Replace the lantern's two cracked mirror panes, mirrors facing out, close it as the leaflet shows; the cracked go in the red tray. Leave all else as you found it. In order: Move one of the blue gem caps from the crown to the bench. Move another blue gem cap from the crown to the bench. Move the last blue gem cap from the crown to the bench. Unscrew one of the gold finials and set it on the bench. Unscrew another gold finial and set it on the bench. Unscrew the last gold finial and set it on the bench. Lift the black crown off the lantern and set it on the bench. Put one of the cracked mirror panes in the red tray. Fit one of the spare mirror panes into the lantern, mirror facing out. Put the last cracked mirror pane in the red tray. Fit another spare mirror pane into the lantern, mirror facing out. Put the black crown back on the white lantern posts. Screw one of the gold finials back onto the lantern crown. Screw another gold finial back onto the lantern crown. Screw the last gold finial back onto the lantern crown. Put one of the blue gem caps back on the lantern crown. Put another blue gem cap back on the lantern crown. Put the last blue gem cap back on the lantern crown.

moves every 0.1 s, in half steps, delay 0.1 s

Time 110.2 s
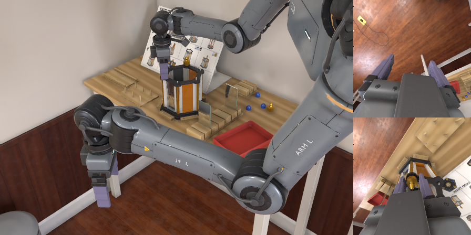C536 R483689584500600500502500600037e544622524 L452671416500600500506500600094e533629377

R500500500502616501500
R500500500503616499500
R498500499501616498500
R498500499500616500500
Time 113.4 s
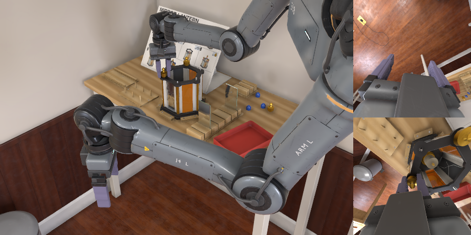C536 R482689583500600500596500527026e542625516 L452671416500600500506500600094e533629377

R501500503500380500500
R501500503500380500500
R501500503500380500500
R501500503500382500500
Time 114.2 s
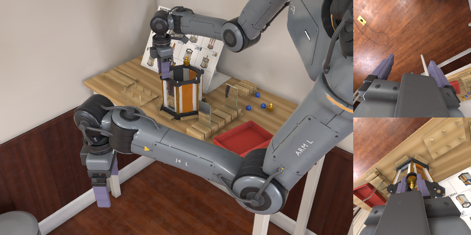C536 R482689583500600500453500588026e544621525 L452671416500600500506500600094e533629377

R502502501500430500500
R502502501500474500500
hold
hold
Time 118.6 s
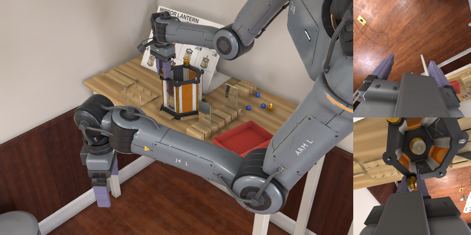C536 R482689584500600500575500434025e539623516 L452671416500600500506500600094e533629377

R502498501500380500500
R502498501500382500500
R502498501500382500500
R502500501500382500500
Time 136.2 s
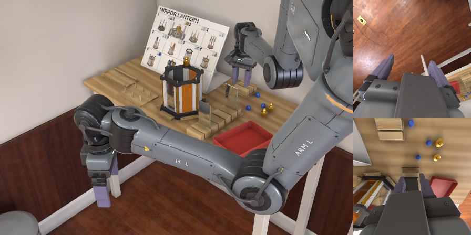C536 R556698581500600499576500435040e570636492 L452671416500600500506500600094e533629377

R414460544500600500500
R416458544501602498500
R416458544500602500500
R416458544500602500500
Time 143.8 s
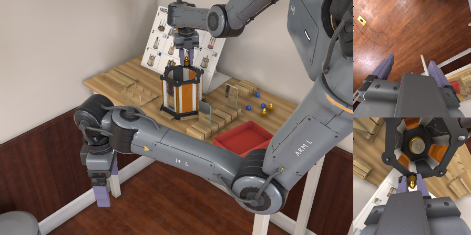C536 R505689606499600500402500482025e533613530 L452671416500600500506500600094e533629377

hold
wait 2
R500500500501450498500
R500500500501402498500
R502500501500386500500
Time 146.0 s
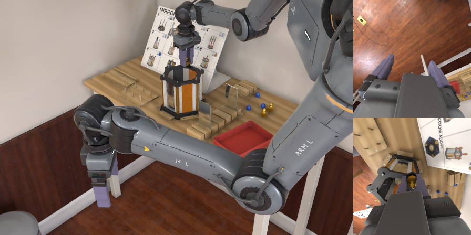C536 R505689606500600500572500569025e553617537 L452671416500600500506500600094e533629377

R499502502500390500512
R499502502500432500500
R500502500500476500500
hold
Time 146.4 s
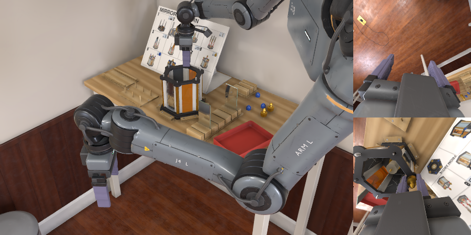C536 R505689606500600500507500600025e555611544 L452671416500600500506500600094e533629377

hold
hold
R499498502500508500500
R499498502500550500500
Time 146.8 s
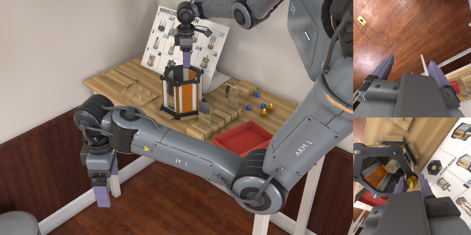C536 R505689606500600500505500600037e555611544 L452671416500600500506500600094e533629377

R498500499500594500500
R499502497500612500500
R501500498500616500500
R500500500502616501500
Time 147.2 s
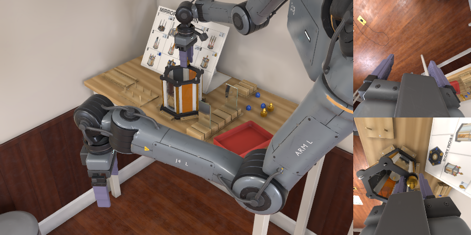C536 R505689606500600499560500580037e553615539 L452671416500600500506500600094e533629377

R500502500503616499500
R500502500501616498500
R500500500500616500500
R500498500500614500500
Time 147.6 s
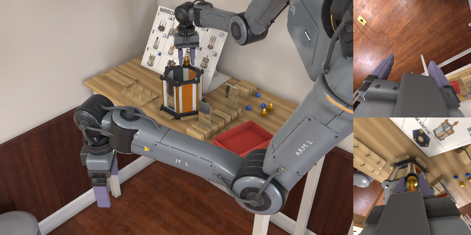C536 R505689606500600500600500502037e551620531 L452671416500600500506500600094e533629377

R500500500501614498500
R497500501501616498500
R499500502503616499500
R502500501503616499500
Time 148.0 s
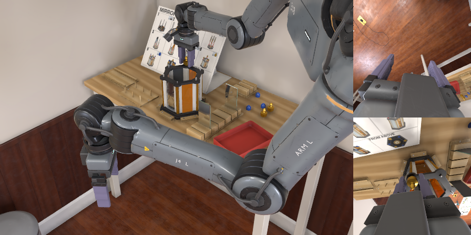C536 R505689606500600499564499423037e548621528 L452671416500600500506500600094e533629377

R500500500500614500500
R498500499500614500500
R500500500501616498500e480488503
R500500500501616498500
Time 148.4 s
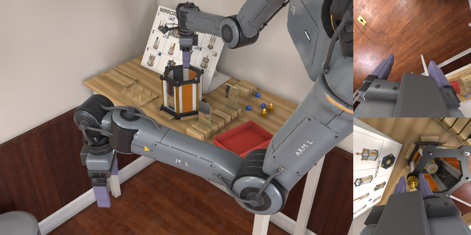C536 R505689606499600500480499402037e543620527 L452671416500600500506500600094e533629377

R502500501501616498500
R500500500500616500500
R500498500500606500463
R500498500501566498500
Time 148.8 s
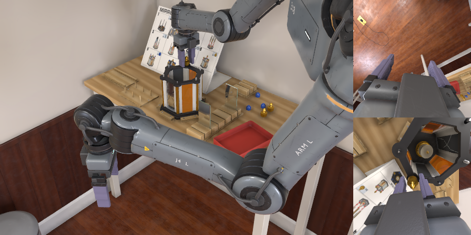C536 R505689606499600500411499455037e536615529 L452671416500600500506500600094e533629377

hold
hold
hold
hold
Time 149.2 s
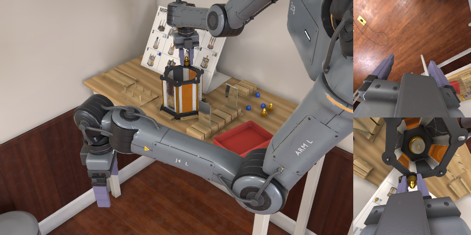C536 R505689606500600500402500482026e533613530 L452671416500600500506500600094e533629377

R500502500498492499500
R500502500500450500500e521518495
R500502500500406500500
R502502501500386500500
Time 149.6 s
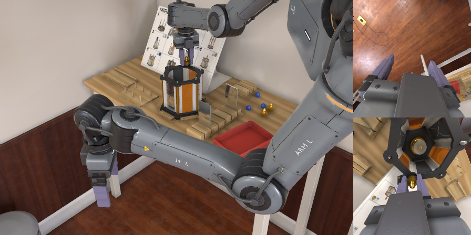C536 R505689606500600500406500467026e535614530 L452671416500600500506500600094e533629377

R502502501500382500500
R502502501500382500500
R502502501500382500500
R502502501500382500500
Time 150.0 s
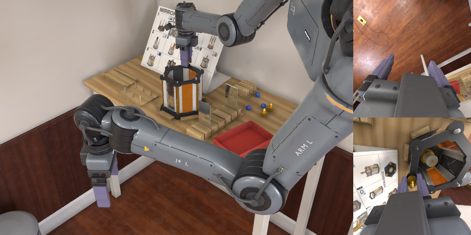C536 R505689606500600500465500406026e542619527 L452671416500600500506500600094e533629377

R502502501500382500500
R502502501500382500500
R502502501500382500500
R502502501500380500500
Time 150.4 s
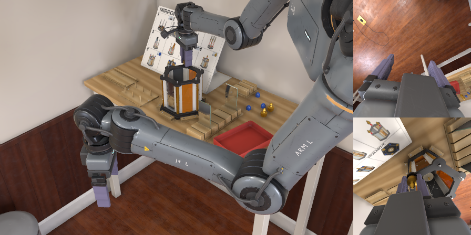C536 R505689606500600500551500414026e547621527 L452671416500600500506500600094e533629377

R502502501500380500500e520494520
R502502501500382500500
R502502501500382500500
R501502503500382500500
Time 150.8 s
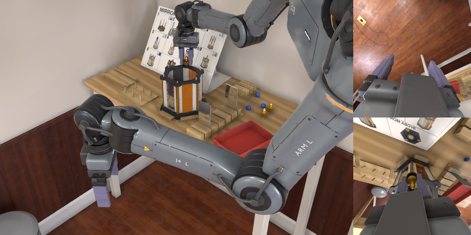C536 R505689606500600500599500487026e551620530 L452671416500600500506500600094e533629377

R501502503500382500500
R499502502502382501500
R499502502502382501500
R500502500500382500500
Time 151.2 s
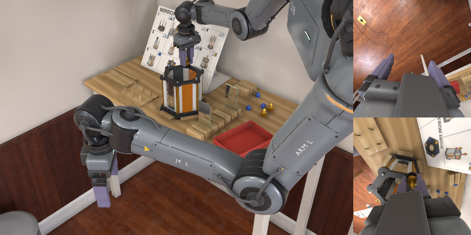C536 R505689606500600500572500569026e553617537 L452671416500600500506500600094e533629377

R500502500500390500511
R500502500500432500500
R500502500500476500500
hold
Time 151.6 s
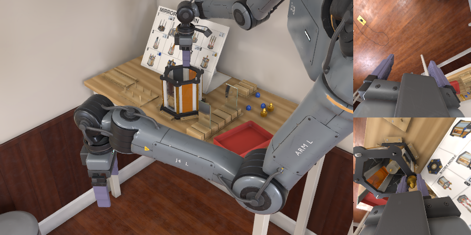C536 R505689606500600500508500600026e554611544 L452671416500600500506500600094e533629377

hold
hold
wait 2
R500500500500548500500
R500500500500598500500
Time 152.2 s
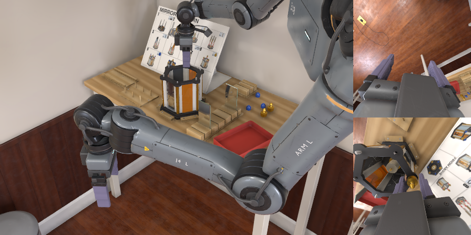C536 R505689606500600500506500600037e555611544 L452671416500600500506500600094e533629377

R499502497500616500500
R500500500500616500500
R500500500501616498500
R500500500501616498500
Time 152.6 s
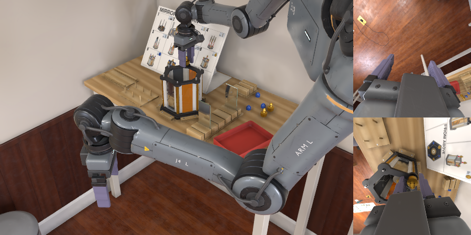C536 R505689606500600499577501564037e553617536 L452671416500600500506500600094e533629377

R500500500500616500500
R500500500502616501500
R500500500501614498500
R500502500501614498500
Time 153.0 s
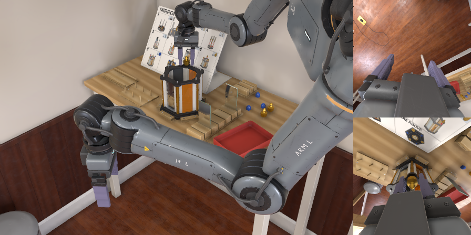C536 R505689606499600500598500479037e550621530 L452671416500600500506500600094e533629377

R499500502503616499500
R500500500503616499500
R500500500500616500500
R500500500500616500500
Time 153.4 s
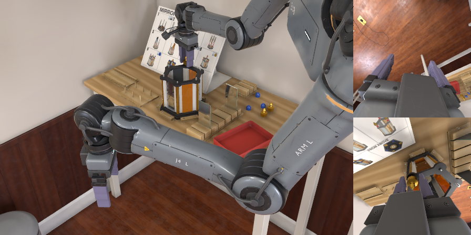C536 R505689606500600500545500411037e547621527 L452671416500600500506500600094e533629377

R500500500501614498500
R500500500501614498500e479488505
R500500500501616498500
R500500500500616500500
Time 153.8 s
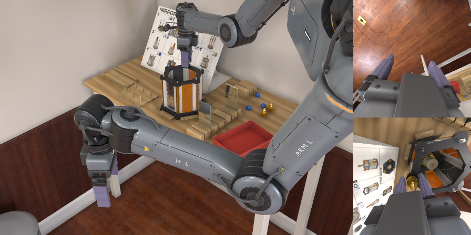C536 R505689606500600500459500409037e542619527 L452671416500600500506500600094e533629377

R500500500500616500500e466476511
R499498502501608498463
R502500501501566498500
R500500500
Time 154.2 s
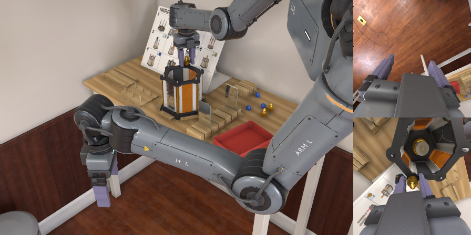C536 R505689606500600500404500473037e534614529 L452671416500600500506500600094e533629377

hold
hold
hold
R500500500500492500500
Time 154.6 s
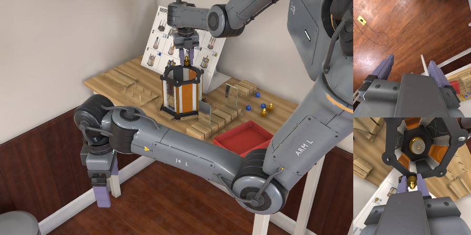C536 R505689606500600500402500482026e533613530 L452671416500600500506500600094e533629377

R500500500500450500500
R500500500500406500500
R500500500500386500500e540528489
R500500500498382499500
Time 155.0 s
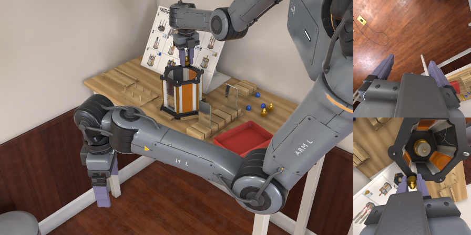C536 R505689606500600500415500448026e537616529 L452671416500600500506500600094e533629377

R500500500500382500500
R500500500500382500500
R500500500500382500500
R500500500500382500500
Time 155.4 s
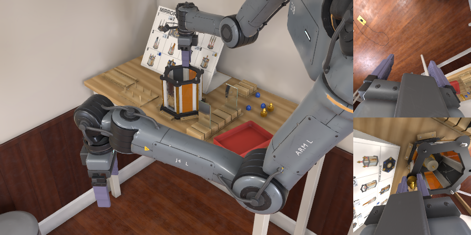C536 R505689606500600500487500401026e544620527 L452671416500600500506500600094e533629377

R500500500500382500500
R500500500500382500500
R500500500500382500500
R500500500500382500500
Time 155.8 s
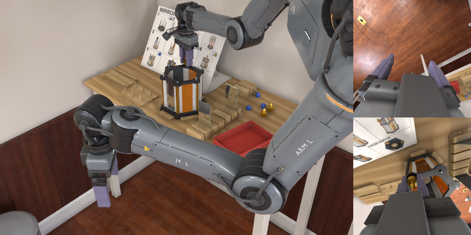C536 R505689606500600500570500428026e548621527 L452671416500600500506500600094e533629377

R500500500500382500500e518492521
R500500500500382500500
R500500500500382500500
R500500500500384500500
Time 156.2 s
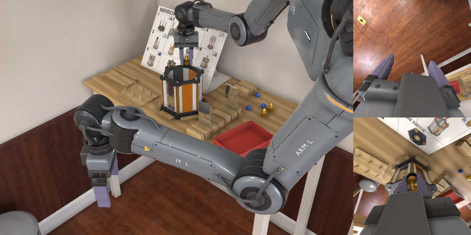C536 R505689606500600500600500510026e551620532 L452671416500600500506500600094e533629377

R500500500500384500500
R500500500500382500500
R500500500500382500500
R500500500500390500511
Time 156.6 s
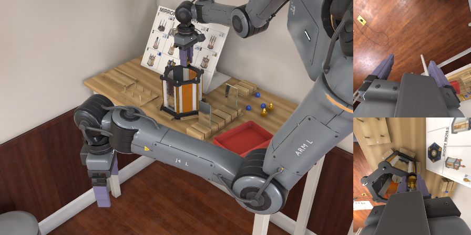C536 R505689606500600500555500583026e553615539 L452671416500600500506500600094e533629377

R501500498500432500500
hold
R501500498500496500500
hold
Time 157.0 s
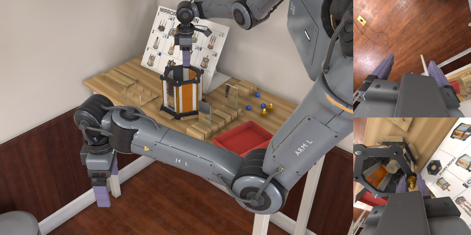C536 R505689606500600500506500600026e554611544 L452671416500600500506500600094e533629377

hold
R499500502500510500500
R499500502500550500500
R498500499500594500500
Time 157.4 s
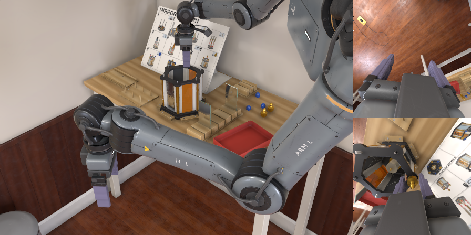C536 R505689606500600500508500600037e554611543 L452671416500600500506500600094e533629377

R499500497500614500500
R500500500500616500500
R502500501503616499500
R500500500503616499500
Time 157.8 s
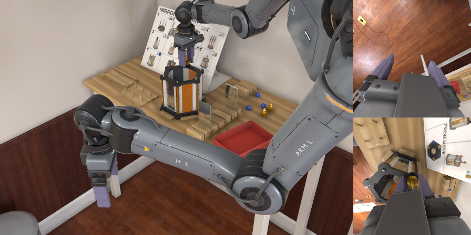C536 R505689606500600499577501564037e552617536 L452671416500600500506500600094e533629377

R500500500500614500500
R499500502500614500500
R500500500501616498500
R500500500501616498500
